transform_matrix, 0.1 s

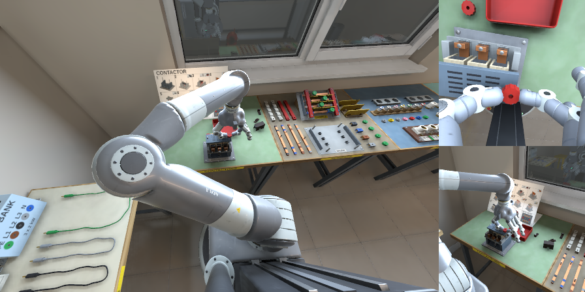R 456 75 132, 0 0 -100, 15 -99 0, 19, tips 0 -23 157, 30 95 176, 0 19 159, -30 95 176. Base. Head -3 56. Camera 11 152 702, 56 -3 -83, -6 -100 0
matrix: 0.988 0.154 -0.001 0.456 0.154 -0.988 -0.004 0.075 -0.001 0.004 -1.000 0.132; gripper: 0.019; thumb: 0.000 -0.023 0.157; index: 0.030 0.095 0.176; middle: 0.000 0.019 0.159; ring: -0.030 0.095 0.176
base: 0.000 0.000 0.000
head: -0.060 0.974

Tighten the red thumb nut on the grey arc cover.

matrix: 0.953 -0.303 -0.003 0.458 -0.303 -0.953 -0.004 0.075 -0.001 0.004 -1.000 0.132; gripper: 0.003; thumb: 0.000 -0.017 0.154; middle: 0.000 0.009 0.154; ring: -0.030 0.094 0.176
